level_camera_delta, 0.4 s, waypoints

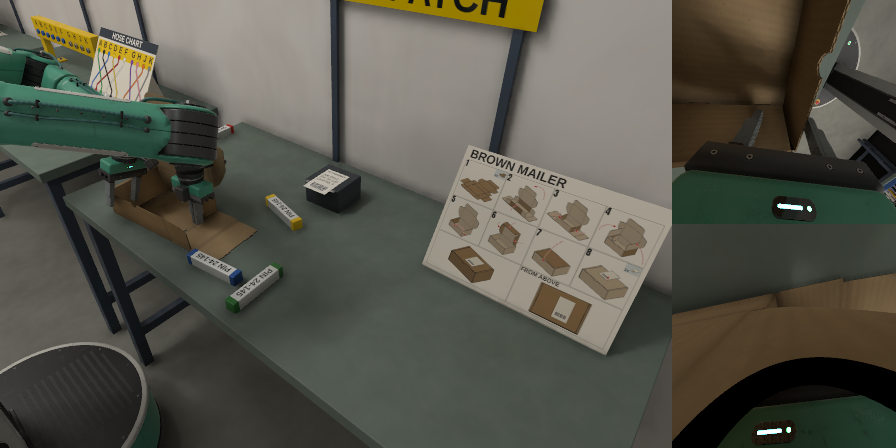R -385 743 1039, -4 100 -6, 82 0 -57, 2. L -595 703 1081, -26 96 -15, -54 -27 -80, 62. Base. Camera 758, -1 59 81, 100 1 0

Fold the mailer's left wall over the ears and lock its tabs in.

R503511497499500501498 L473499510472497516507 B500500499
